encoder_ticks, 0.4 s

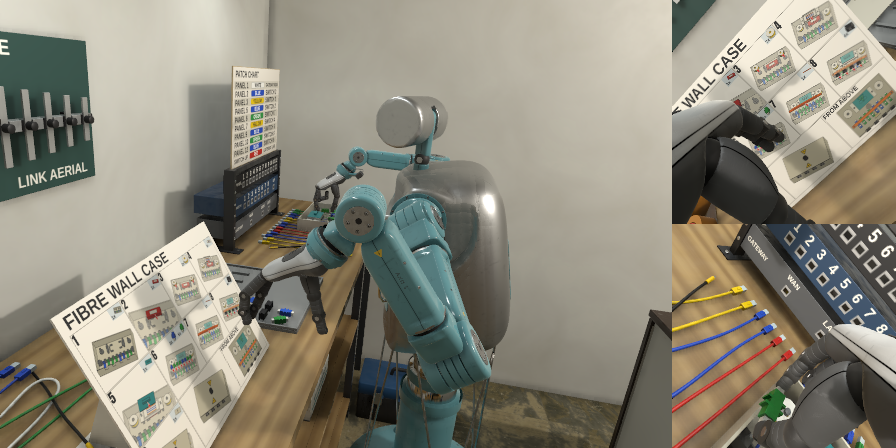R joints 110 100 -94 114 93 -56 -4, 447 -458 100, 0 0 -100, 96 30 0, 21, tips 15 22 124, 16 71 125, 6 45 62. L joints -25 56 92 120 90 -108 -5, 272 541 199, 0 0 -100, -100 0 0, 96, tips 15 12 123, 21 -106 124, 4 -106 125. Torso joints 209. Base. Camera 79 1179 574, 18 -94 -30, -97 -22 8
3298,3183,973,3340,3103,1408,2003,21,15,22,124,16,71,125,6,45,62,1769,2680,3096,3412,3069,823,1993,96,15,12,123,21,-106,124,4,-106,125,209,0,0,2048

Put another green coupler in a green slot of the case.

3329,3210,916,3220,3080,1433,1995,6,16,35,122,17,59,122,6,45,62,1768,2676,3090,3413,3066,827,1991,96,15,12,123,21,-106,124,4,-106,125,211,0,0,2048
